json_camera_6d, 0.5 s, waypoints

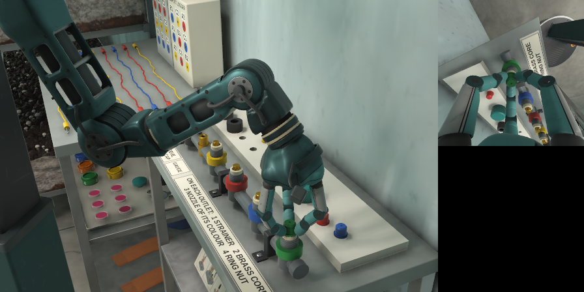R 115 126 802, 5 87 49, -85 -22 48, 16, tips 0 -16 152, 15 8 152, -13 8 152. Base. Camera 1468, -5 -87 -48
{"arm": {"position": [0.115, 0.126, 0.802], "rotation": [-0.525, 0.438, -0.729, -0.849, -0.217, 0.481], "gripper": 0.016, "thumb": [0.000, -0.016, 0.152], "index": [0.015, 0.008, 0.152], "middle": [-0.013, 0.008, 0.152]}, "base": [0.000, 0.000, 0.000]}

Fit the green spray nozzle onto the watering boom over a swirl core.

{"arm": {"position": [0.115, 0.124, 0.801], "rotation": [-0.533, 0.436, -0.725, -0.845, -0.221, 0.488], "gripper": 0.024, "thumb": [0.000, -0.021, 0.152], "index": [0.019, 0.011, 0.152], "middle": [-0.016, 0.009, 0.152]}, "base": [0.000, 0.000, 0.001]}
